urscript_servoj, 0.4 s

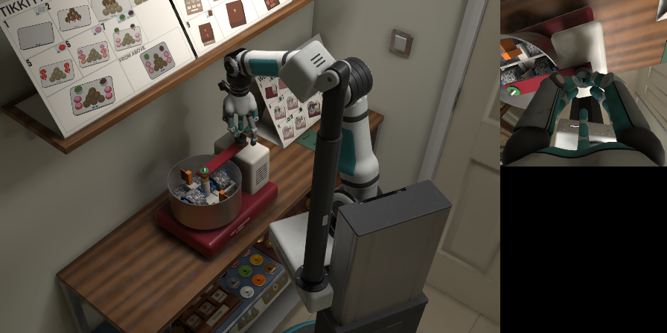R joints -21 8 105 0 68 151, 499 171 1138, -1 -1 -100, -64 -77 1, 53, tips 0 -16 147, 16 -5 147, 11 16 148, -40 54 150, -17 -5 147. Torso joints 701. Base. Camera -832 675 2286, 68 -28 -68, -37 -93 0
servoj([-0.3697, 0.1344, 1.8400, -0.0033, 1.1803, 2.6413])
rq_move(170)
set_thumb([0.000, -0.016, 0.147])
set_index([0.016, -0.005, 0.147])
set_middle([0.011, 0.016, 0.148])
set_ring([-0.040, 0.054, 0.150])
set_little([-0.017, -0.005, 0.147])
set_torso([0.701])
set_base([0.000, 0.000, 0.0000])

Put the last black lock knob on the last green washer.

servoj([-0.3436, 0.1224, 1.8523, -0.0036, 1.1592, 2.4531])
rq_move(157)
set_middle([0.010, 0.014, 0.147])
set_ring([-0.049, 0.067, 0.147])
set_little([-0.016, -0.005, 0.147])
